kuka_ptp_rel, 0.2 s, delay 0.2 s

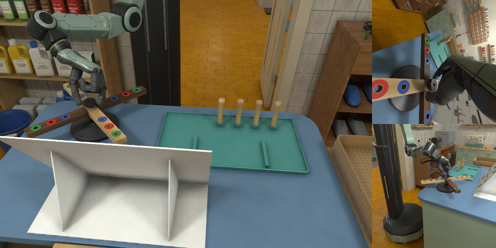R joints 53 24 82 48 -106 -124, 524 -334 960, 46 -11 -88, 24 97 0, 28, tips 19 24 149, 19 89 150, 8 53 89, -13 48 80. Torso joints 751. Camera 1379 -249 1480, -76 21 -61, 27 96 0

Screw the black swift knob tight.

PTP_REL {A1 -0.03, A2 -0.11, A3 0.26, A4 0.01, A5 -0.05, A6 0.09}
GRIP(21.2)
SET_thumb({thumb_x -0.3, thumb_y 5.8, thumb_z 0.0})
SET_index({index_x 0.4, index_y -5.3, index_z 0.1})
